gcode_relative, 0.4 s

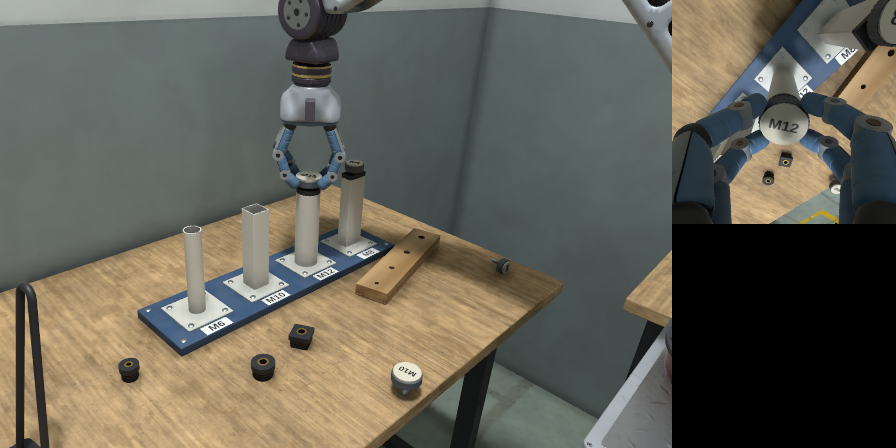R 916 107 937, -1 0 -100, -71 -70 1, 28, tips 19 -22 146, 18 22 147, -18 22 146, -18 -22 147. Base. Camera 318 695 1261, 60 -67 -44, -72 -69 6

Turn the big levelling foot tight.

G91 G1 X0.1 Y0.2 Z-0.4 A-0.1 B-0.3 C1.9 S30.8
M100 (thumb) 0.1 -4.7 0.8
M100 (index) 0.0 5.2 0.6
M100 (middle) 0.0 5.2 0.6
M100 (ring) 0.0 -5.8 0.9
